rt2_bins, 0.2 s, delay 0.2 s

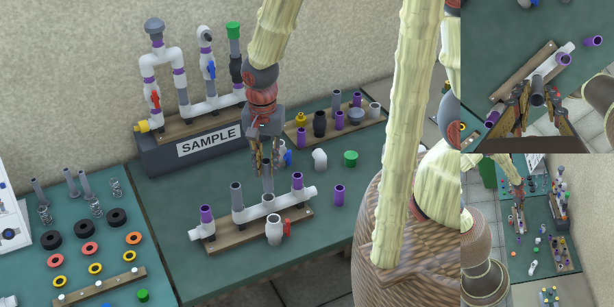R 435 214 186, -1 -1 -100, -60 -80 1, 25. Base. Camera -493 565 1087, 73 -21 -65, -34 -94 -9

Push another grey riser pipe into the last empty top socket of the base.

0 127 128 128 128 128 128 255 128 128 128
